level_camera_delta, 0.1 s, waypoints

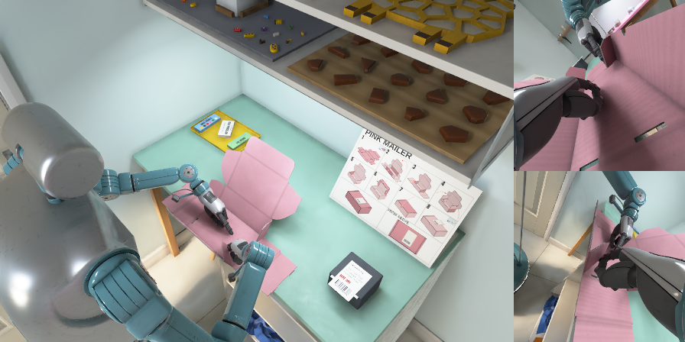R -79 1133 663, 0 100 2, -43 -2 90, 0, tips 32 78 94, 28 111 120, 5 41 64. L -159 1171 847, 22 96 -18, -75 29 60, 0, tips 32 -78 94, 29 -111 122, 5 -40 64. Base. Camera 1962, -2 73 69, 100 3 0

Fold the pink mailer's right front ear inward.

R535510470512522504500t500500500i501499501m500500501 L494513499504501504500t500501501i500515504m500500500 B500500500
